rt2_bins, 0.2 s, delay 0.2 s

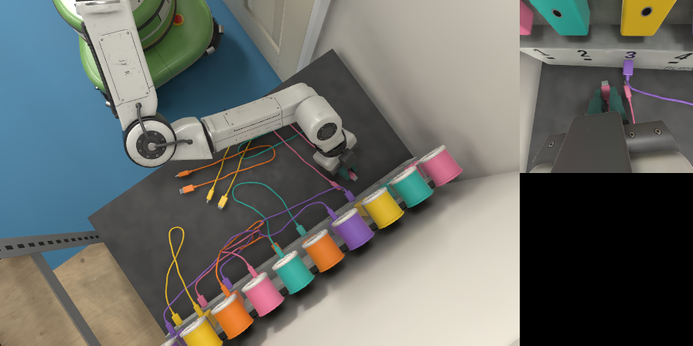R 910 194 39, 54 13 -83, 23 -97 0, 15. Base. Camera 876 -49 1124, -8 6 -100, 58 81 0

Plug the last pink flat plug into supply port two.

0 135 139 130 127 132 110 255 128 128 128
